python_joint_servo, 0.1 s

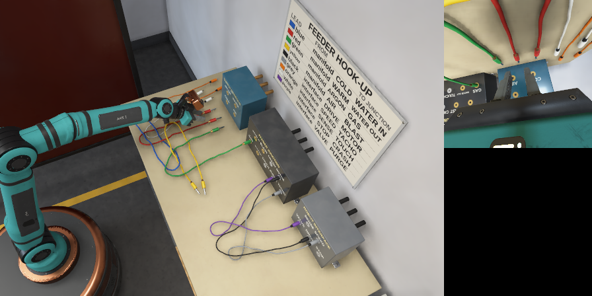R joints -1 12 103 -36 19 44, 919 -28 73, 75 -18 -64, 23 97 0, 26. Camera 374 -826 1352, 34 40 -85, 79 -62 3
arm.servo_j([-0.017, 0.218, 1.791, -0.626, 0.328, 0.761])
arm.gripper.move(0.026)

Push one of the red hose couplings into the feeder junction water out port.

arm.servo_j([-0.005, 0.274, 1.747, -0.626, 0.313, 0.756])
